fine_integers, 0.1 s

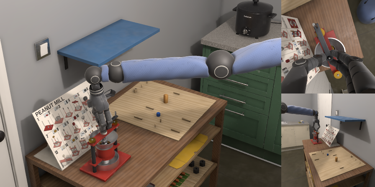R 1108 -228 1022, -6 -7 -100, -60 80 -2, 7, tips 0 -15 176, 15 14 178, -15 14 178. Base. Camera 760 1350 2129, 9 -86 -51, -99 -10 -1
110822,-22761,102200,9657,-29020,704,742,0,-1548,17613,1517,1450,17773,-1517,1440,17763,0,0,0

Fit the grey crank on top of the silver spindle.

110867,-22759,101840,9671,-29023,725,0,0,31,16892,1517,-127,17080,-1517,443,17420,-4,0,3
